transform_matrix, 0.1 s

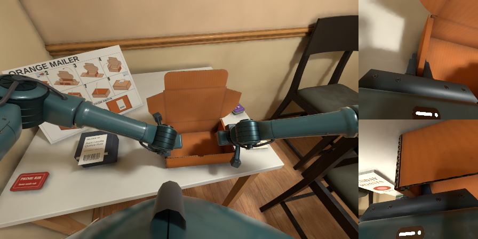R 474 -205 21, 52 1 -86, -4 100 -1, 14. L 463 32 21, 51 4 -86, 6 -100 -1, 11. Base. Head -3 46. Camera 105 -3 527, 70 -4 -71, -5 -100 0
right matrix: -0.856 -0.042 0.516 0.474 -0.042 0.999 0.011 -0.205 -0.516 -0.013 -0.857 0.021; gripper: 0.014
left matrix: 0.860 0.057 0.507 0.463 0.043 -0.998 0.039 0.032 0.509 -0.011 -0.861 0.021; gripper: 0.011
base: 0.000 0.000 0.000
head: -0.051 0.798

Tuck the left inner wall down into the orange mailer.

right matrix: -0.845 -0.030 0.534 0.477 -0.038 0.999 -0.004 -0.210 -0.534 -0.024 -0.845 0.003
left matrix: 0.843 0.057 0.534 0.464 0.035 -0.998 0.052 0.038 0.536 -0.025 -0.844 0.005; gripper: 0.013
